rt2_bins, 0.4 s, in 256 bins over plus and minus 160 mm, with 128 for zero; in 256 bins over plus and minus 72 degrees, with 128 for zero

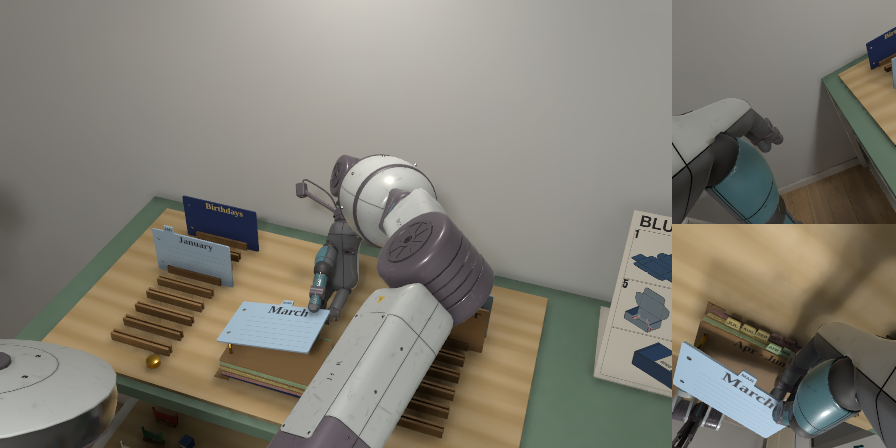R 685 -192 119, -99 13 -4, 1 -18 -98, 0, tips 21 50 153, 33 68 155, 9 68 154. L 632 493 242, 0 0 -100, -100 0 0, 119, tips 21 13 152, 30 -130 154, 6 -130 154. Base. Camera -190 -407 985, 78 16 -61, 21 -98 1

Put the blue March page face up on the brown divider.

0 127 127 118 127 127 128 255 128 128 128 128 128 128 128 128 128 128 128 128 128 128 128 0 128 128 128 128 128 128 128 128 128 128 128 128
